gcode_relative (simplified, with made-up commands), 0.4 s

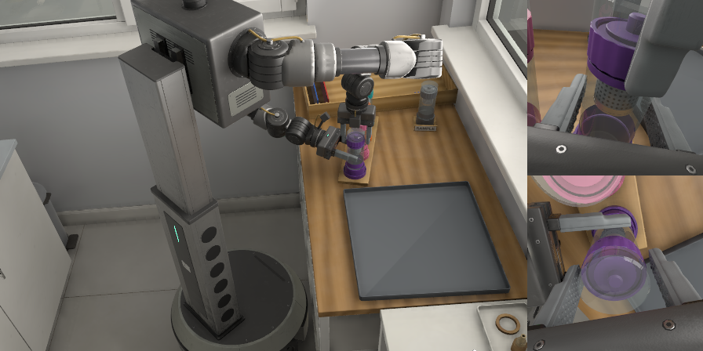R 384 -273 158, 0 0 -100, 55 -84 0, 66. L 386 -278 102, 37 -91 -16, -93 -37 -1, 55. Base. Camera -691 -1180 1305, 45 59 -68, 74 -67 -9

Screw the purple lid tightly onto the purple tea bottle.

T1 G91 G1 X0.7 Y-0.2 Z0.2 A0.0 B0.0 C0.0 S46.9
T2 G91 G1 X0.0 Y0.0 Z0.0 A0.0 B0.0 C0.0 S50.6
